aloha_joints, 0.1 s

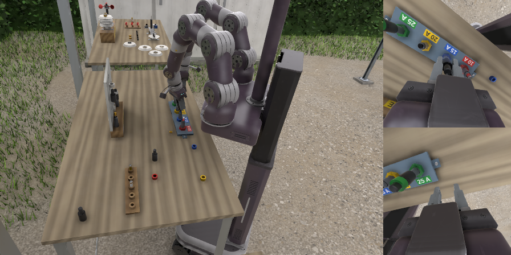R joints 18 27 40 93 1 20 -46, 398 -298 83, 0 1 -100, 47 -89 -1, 34. L joints -35 19 51 85 38 29 -122, 315 -75 102, -17 -25 -95, -83 55 0, 24. Torso joints 816. Base. Camera -107 1007 815, 25 -77 -59, -93 -36 8
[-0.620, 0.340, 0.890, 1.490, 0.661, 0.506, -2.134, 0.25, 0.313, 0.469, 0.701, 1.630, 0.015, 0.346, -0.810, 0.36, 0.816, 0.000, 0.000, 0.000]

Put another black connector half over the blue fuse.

[-0.620, 0.360, 0.911, 1.468, 0.687, 0.488, -2.161, 0.00, 0.313, 0.469, 0.701, 1.630, 0.015, 0.346, -0.811, 0.36, 0.816, 0.000, 0.000, 0.000]
